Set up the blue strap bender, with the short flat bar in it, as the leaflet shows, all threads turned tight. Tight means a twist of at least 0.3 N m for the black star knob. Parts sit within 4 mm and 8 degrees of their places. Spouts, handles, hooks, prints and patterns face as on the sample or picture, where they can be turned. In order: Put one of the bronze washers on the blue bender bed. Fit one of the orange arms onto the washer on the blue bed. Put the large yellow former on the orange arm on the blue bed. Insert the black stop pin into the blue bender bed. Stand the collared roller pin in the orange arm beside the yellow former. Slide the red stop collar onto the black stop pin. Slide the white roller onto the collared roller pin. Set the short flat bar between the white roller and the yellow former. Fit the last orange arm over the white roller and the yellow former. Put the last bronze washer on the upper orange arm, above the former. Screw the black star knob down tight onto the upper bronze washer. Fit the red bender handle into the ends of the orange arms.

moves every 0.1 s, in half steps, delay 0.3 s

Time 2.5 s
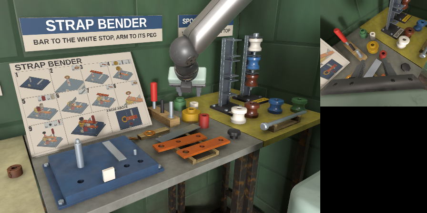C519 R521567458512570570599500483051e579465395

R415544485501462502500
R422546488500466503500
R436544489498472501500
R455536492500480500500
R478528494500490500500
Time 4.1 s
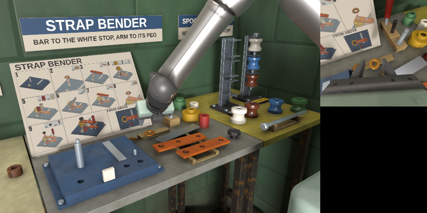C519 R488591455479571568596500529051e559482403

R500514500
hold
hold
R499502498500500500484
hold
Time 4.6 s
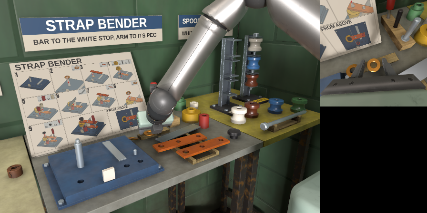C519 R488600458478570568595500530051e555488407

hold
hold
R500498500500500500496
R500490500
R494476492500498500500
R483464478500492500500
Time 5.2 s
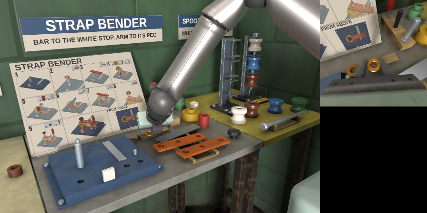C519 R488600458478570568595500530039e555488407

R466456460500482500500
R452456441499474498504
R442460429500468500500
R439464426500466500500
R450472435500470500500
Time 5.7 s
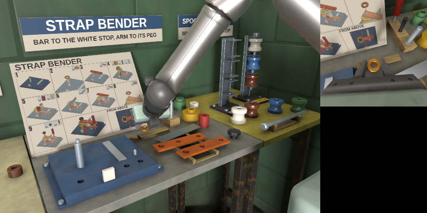C519 R482592452472570566592500539040e557483404

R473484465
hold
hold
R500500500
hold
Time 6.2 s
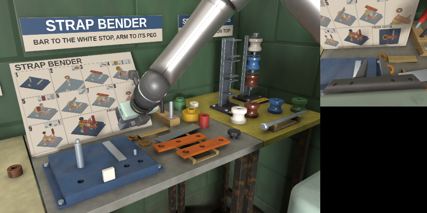C519 R471584437458570558581500559033e559479398

R500500500500500500518
R501492504500496500500
R502482509501490502500
R503484513501480502500
R502494519500472503500
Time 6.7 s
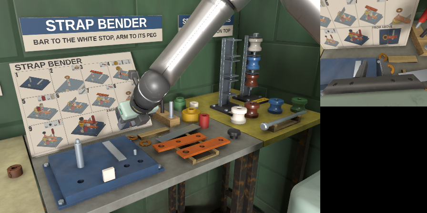C519 R471584437458570558581500559050e559479398

R503502520501468504500
R502506516501466504500
R503508513498466504500
R501508514498466504500
R503508513498464504500
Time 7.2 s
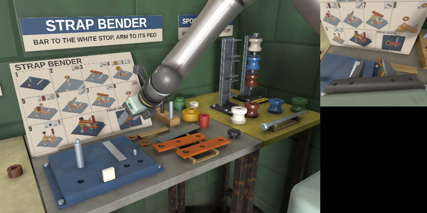C519 R471582441444568547565501576051e565476401

R501508512499464506500
R503508513499464506500e559542591
R503508513498464504500e562550589
R503506513498466504500e561554582
R504506515498466504500
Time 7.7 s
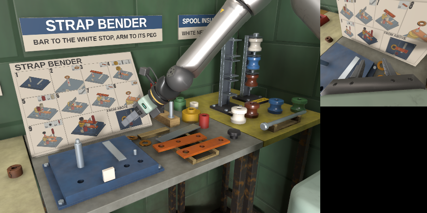C519 R472584444430566525537504593051e576481419

R505506513497464505500
R506508511497464505500
R507506512498466504500
R507506512498466504500e515536526
R508506514497464502500e503532520
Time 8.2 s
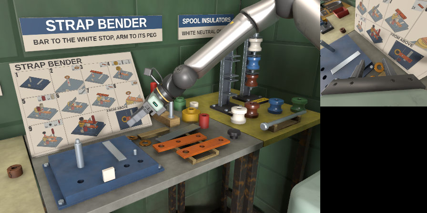C519 R473586448423564499505507600051e590494439

R505506513495464504500e494530515
R507510512497470502500e487526510
R507514509497476502500e484520505
R505516506498484501500e484514502
R501516502500492500500e486510501
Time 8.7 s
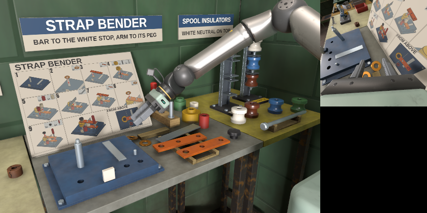C519 R475588452426561472472509596051e594504447

R499510498500496500500e489504499
R501506502e490500497
hold
hold
R488510494e485504497
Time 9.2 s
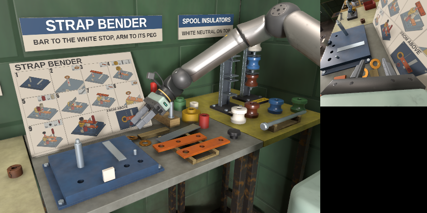C519 R476592453429560464461509592051e590508447

R477524490e469510493
R477538490498500501500e465520497
R484544495e469524499
R490538497e480520500
R496526498e488514501
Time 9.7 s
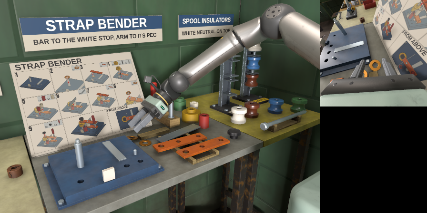C519 R473595451429560464461510592051e586509446

Re496506501
hold
R500504500
hold
R500504500499502498484
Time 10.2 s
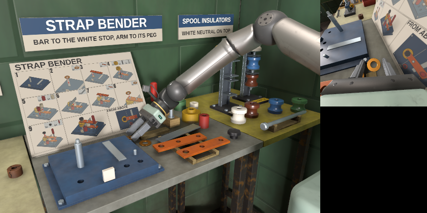C519 R471602451428559463461510592051e581513446

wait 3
R502502499
R502496499500500500494
R499486496e491482489
R490468485502500499500e483462475
R481454466
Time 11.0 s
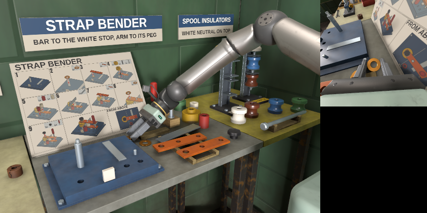C519 R471602451428559464462510592040e581513446

R471450447503502498500
R461450431505504496500
R456452420506504495500
R456456420508504497500
R454460419508504497500
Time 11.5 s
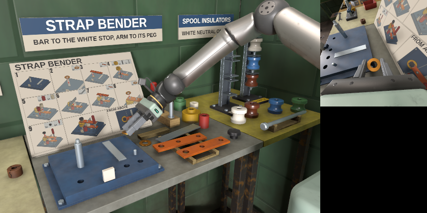C519 R468593444428560465463509592040e578504440

R454460419506504495500
R453460417506504495500
R454460419506504495500
R454462419505504496500
R457466422505504496500
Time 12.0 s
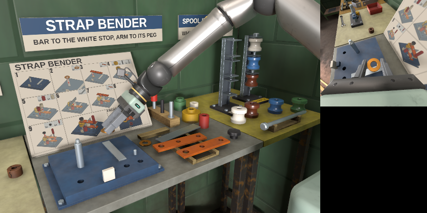C519 R455581422430565472467504594040e569490425

R465480439506504498500
R476496456
R488508479
R495512494
R499508498
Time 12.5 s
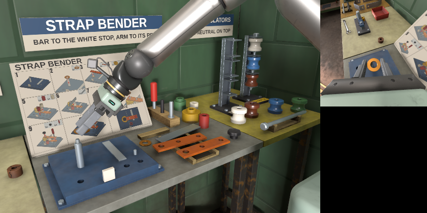C519 R444572401431569478470500595040e560482404

R500504500
hold
hold
R502506499500500497500
R503514498
R502518499
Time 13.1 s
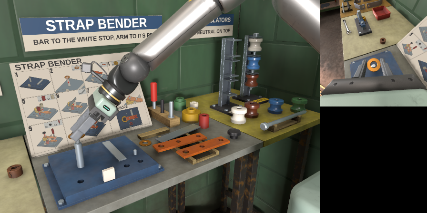C519 R442574398431569479471500596040e558483403

R501522502
R500522500
R500524500
R500534500
R500544500
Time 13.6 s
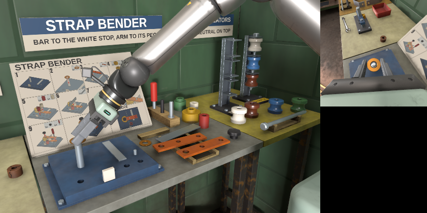C519 R443578398432570479471500596040e556485404

R500552500
R500558500
R500550500
R500534500
R502516499
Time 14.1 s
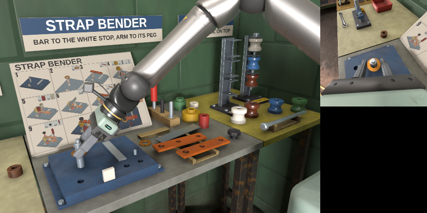C519 R442588398432570479471500596040e554492410

hold
hold
R500504500499500498512
hold
R500504503502500499500
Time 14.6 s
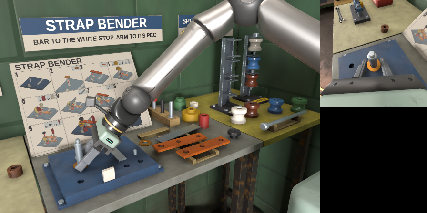C519 R442596398431570479471500596040e553498415

hold
R500502503
R500496503
R505490503
R525478506500498500500
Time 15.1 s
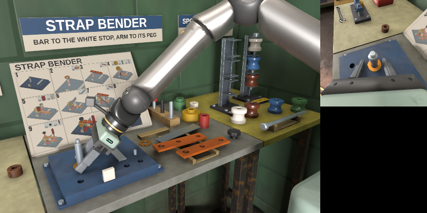C519 R443596397432570479470500595052e553498415

R549472515498496501500
R575476528500494503500
R591486533500494503500
R599490532498492501500
R600492531498492501500
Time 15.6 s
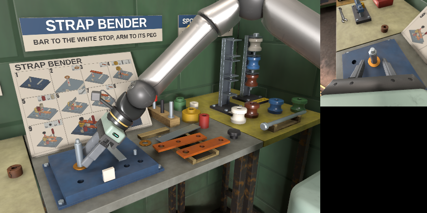C519 R448592399432570478469500595052e558494417

R600494531498492504500
R600496534498492504500
R600496534498490501500
R599496532498490501500
R600498531497492502500
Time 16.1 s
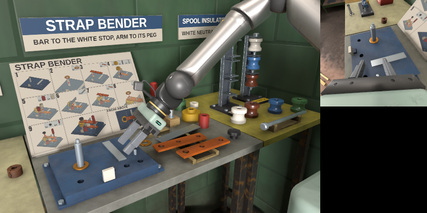C519 R474589408432568473463500593052e583491434

R603498534497492502500e586486503
R600496534498492501500e581480493
R599494532498492501500e576480487
R600494534497492502500e564474475
R599496532498492501500
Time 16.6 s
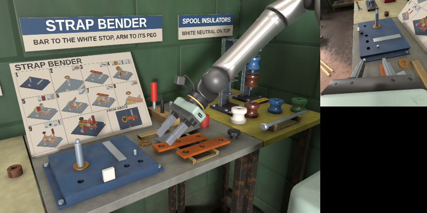C519 R502588418432565467456500590052e609488439

R585502528498492501500
R568508523498494501500
R539514515
R516514505e501504504
R504512502e488500501
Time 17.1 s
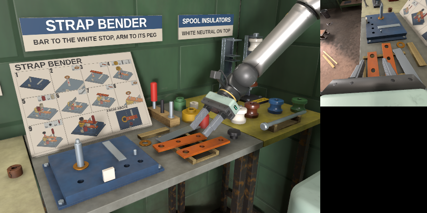C519 R529586426433564461450500586052e627483434

R500506500e487496500
Re492498499
hold
hold
hold
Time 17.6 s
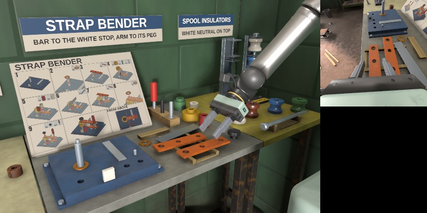C519 R534589428434563460449500586052e628483434

R488510494
R479522489
R477536487
R484544490501500502500
R491538495
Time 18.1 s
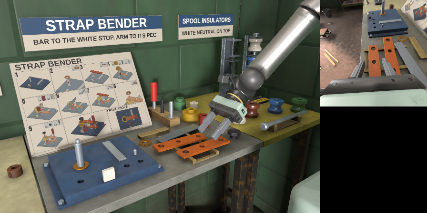C519 R532591427434564460449500586052e628484435

R497524500
R500512500
hold
hold
hold
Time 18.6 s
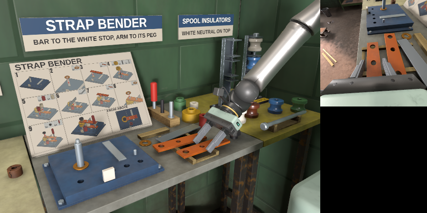C519 R529600426433563460448500586052e626493442

R500500500500500500482
hold
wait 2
R500494500
R500482500500500500490
R490470497
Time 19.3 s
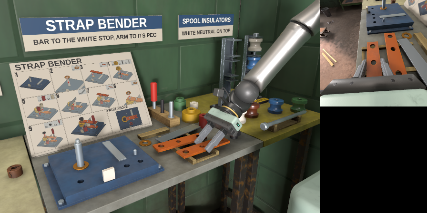C519 R529600426433563460448500586041e626493443

R471460492
R446454486
R424456481500498500500
R412460478
R405464475
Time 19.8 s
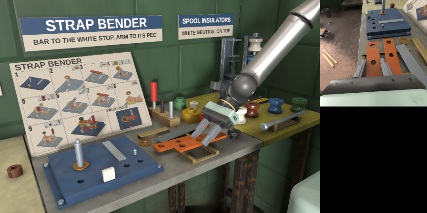C519 R525593425434563460449500586041e624488439

R405466475498498501500
R405470475
R405470475
R405470475501500502500
R405470475501498502500
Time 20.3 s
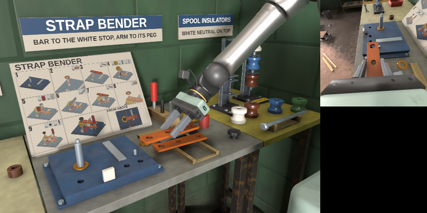C519 R500583418435563458447501585041e606484435

R406470477
R406470477
R406470477500500500500e432510472
R417480478500498500500
R438496485
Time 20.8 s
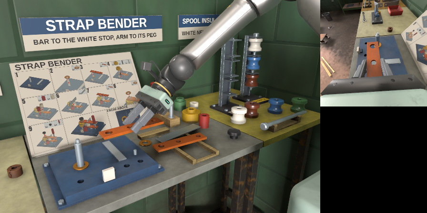C519 R474575411435563458446500584041e585483428

R463506491
R485510497
R498508501
R501504502
hold
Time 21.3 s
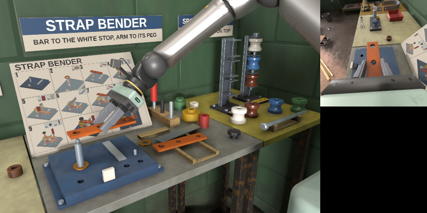C519 R456574406435563457445500583041e570487422

hold
hold
R503502500
R504508502
R503514500
R500518500
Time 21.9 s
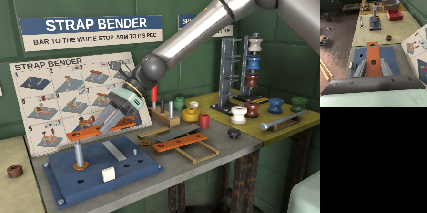C519 R456575406435563457445500584041e570488423

R500522500
R500522500
R500528500
R500540500
R501550502
